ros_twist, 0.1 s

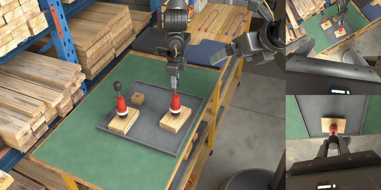R 481 -210 245, 0 0 -100, -42 -91 0, 33. L 384 105 560, 36 -58 -73, -93 -28 -24, 110. Camera 648 690 982, -2 -75 -66, -99 10 -9

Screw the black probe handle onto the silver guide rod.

right_twist: {linear: {x: -0.004, y: -0.003, z: -0.001}, angular: {x: 0.01, y: 0.00, z: -1.98}}
right_gripper: {position: 0.019}
left_twist: {linear: {x: 0.000, y: 0.000, z: 0.000}, angular: {x: 0.00, y: 0.00, z: 0.00}}
left_gripper: {position: 0.110}
